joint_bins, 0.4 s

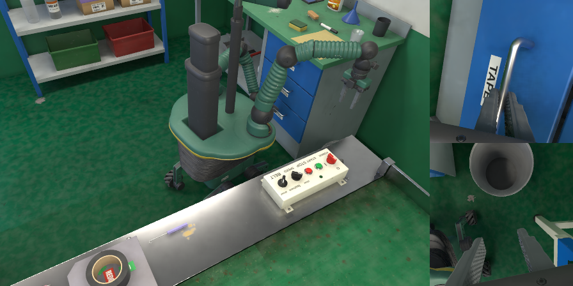R joints 14 6 -35 78 4 96 -49, 318 -460 641, 0 0 -100, 0 -100 0, 49. L joints 23 82 34 115 5 -57 45, 552 93 105, 73 -12 -67, 66 -11 74, 12. Torso joints 257. Base. Camera -901 -990 1567, 45 53 -72, 78 -62 3

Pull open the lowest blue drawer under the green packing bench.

128 126 128 129 127 128 128 113 129 127 128 130 127 127 128 0 128 119 130 128
